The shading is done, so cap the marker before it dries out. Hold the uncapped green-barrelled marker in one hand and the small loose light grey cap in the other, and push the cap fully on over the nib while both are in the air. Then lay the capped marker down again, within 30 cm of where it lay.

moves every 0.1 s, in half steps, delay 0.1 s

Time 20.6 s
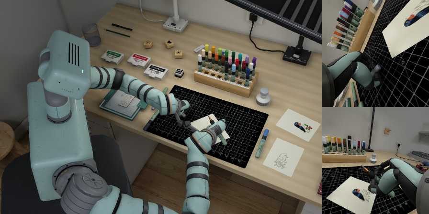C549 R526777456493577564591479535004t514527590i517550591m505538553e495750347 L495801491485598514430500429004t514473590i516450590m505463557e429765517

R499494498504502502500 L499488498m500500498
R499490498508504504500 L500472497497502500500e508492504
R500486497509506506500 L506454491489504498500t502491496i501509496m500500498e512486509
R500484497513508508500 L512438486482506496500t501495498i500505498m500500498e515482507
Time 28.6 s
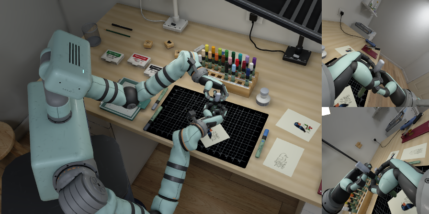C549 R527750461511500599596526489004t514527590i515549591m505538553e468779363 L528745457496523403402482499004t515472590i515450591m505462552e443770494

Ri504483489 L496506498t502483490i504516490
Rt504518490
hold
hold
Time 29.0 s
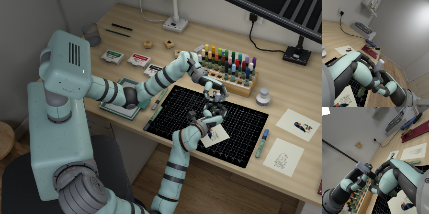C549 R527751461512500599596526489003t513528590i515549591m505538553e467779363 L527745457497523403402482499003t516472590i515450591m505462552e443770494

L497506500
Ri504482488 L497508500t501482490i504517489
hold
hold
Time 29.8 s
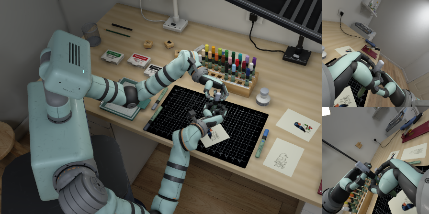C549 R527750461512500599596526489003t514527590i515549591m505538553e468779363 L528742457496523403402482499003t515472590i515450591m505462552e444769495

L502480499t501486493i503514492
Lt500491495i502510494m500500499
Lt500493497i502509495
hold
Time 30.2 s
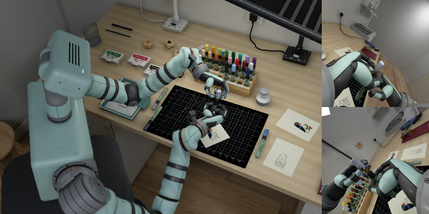C549 R527750461512500599596526489003t514527590i515549591m505538553e468778362 L528740457497523403402482499004t514473590i515450591m505462552e445768495

R497496500 L499496498500498503500m500500501
L499496498500494510500
L499498498502490516500
L499500498
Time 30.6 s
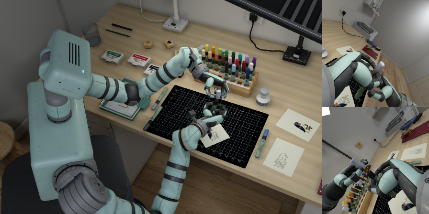C549 R527750461512500599596526489003t514527590i515549591m505538553e468778363 L529740457499523403403475495005t514473590i516450591m505462552e445767496

L497502500
L496504498
L496504498
Le501504492
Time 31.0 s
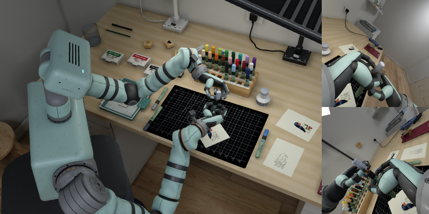C549 R527750461512500599596526489003t514527590i515549591m505538553e468778363 L528742457500523403404474494005t514474590i516450591m505462553e444768496

L497498500
Lt502491496i501508496
hold
hold
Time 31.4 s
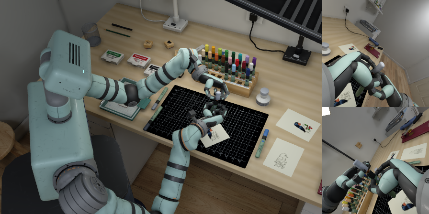C549 R527750461512500599596526489003t514527590i515549591m505538553e468778363 L528742457500523403404474494005t514474590i516450591m505462553e444768496

L496500498502500516500
L496504498504500529500
L497504500504500519500
L497502500
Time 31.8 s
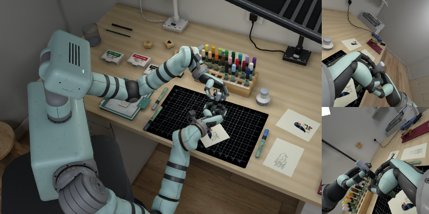C549 R527750462512500599596526489003t514527590i515549591m505538553e468778363 L528743457496525403408462494005t514474590i516450591m505462553e446765499

hold
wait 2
Lt501495498i501504498
Lt499500500i500501500
Lt500501500i500499500
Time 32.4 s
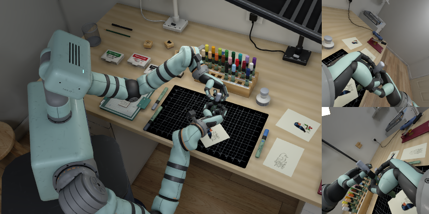C549 R527750461512500599596526489003t514527590i515549591m505538553e468778363 L528744457496525403408461494005t515474590i516450591m505462553e446765499

Lt500502500i500499500
Lt500502500i500498500
Lt500503500i500498500
Lt499504500i499496500
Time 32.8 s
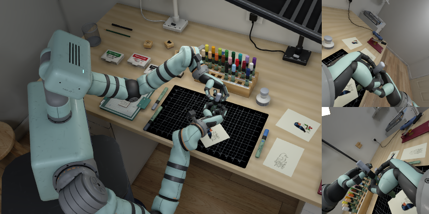C549 R527750461512500599596526489003t514527590i515549591m505538553e468778363 L528744457496525403408461494009t514476591i515448592m505462553e446765499

Lt500502500m500501502
Li499497500m500500505
Lt500499500m500500505
L499494498t500499500m500500505
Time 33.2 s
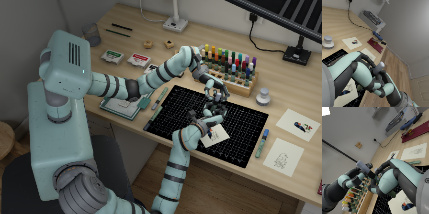C549 R527750461512500599596526489003t514527590i515549591m505538553e468778363 L528744457496525403408461494013t514479591i514444592m505463556e446765499

L500492500499502496500m500500504
L500490500498504491500m500501504
L502484499497504485500
L503480498496506481500
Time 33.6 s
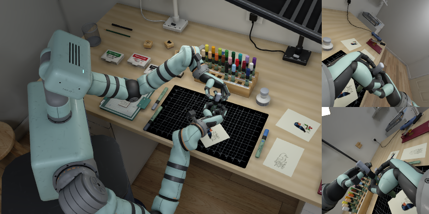C549 R527750461512500599596526489003t514527590i515549591m505538553e468778363 L528742457495524403406466496012t514478591i514443592m505463561e446765498

L502480499497506480500
L500484497497504485500
hold
hold
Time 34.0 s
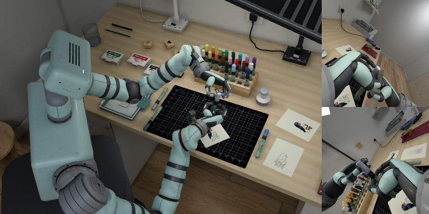C549 R527750461512500599596526489003t514527590i515549591m505538553e468778363 L529739457495522403403478500012t514478591i514443592m505464562e447766496

hold
Rt502518490i504482487 Lt501495500i501505500
hold
Li500505500
Li500505500
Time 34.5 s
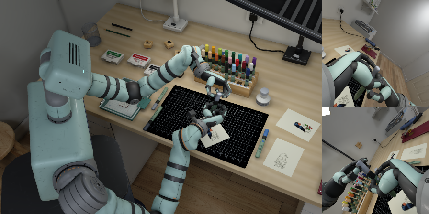C549 R527750461512500599596526489003t513528590i515549591m505538553e468778363 L529739457495522403403478500007t515475591i515447592m505464562e446766496

Lt500500499i501503499
Lt500492495i502510494m500500498
Lt501484491i503515490m500500497
Lt502482490i503515489
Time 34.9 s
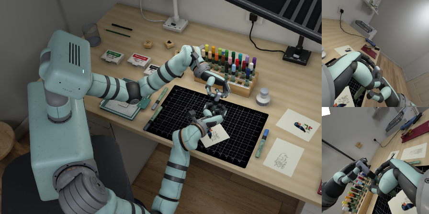C549 R527750461512500599596526489003t513528590i515549591m505538553e468778363 L529739457495522403403477500004t515474590i515451591m506463561e446766496

Lt502482491i503517490m500500497
Lt503482491
Lm500500497
hold
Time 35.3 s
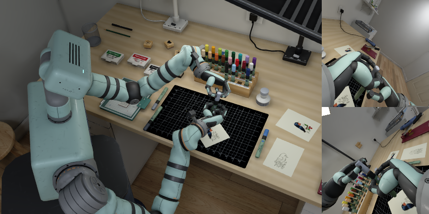C549 R527750461512500599596526489003t513528590i515549591m505538553e468778363 L529739457495522403403477500003t514473590i516451591m506463557e446766496

hold
Lm500500498
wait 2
L496500498506496495500m500499498
L493504498511492492500e493512488
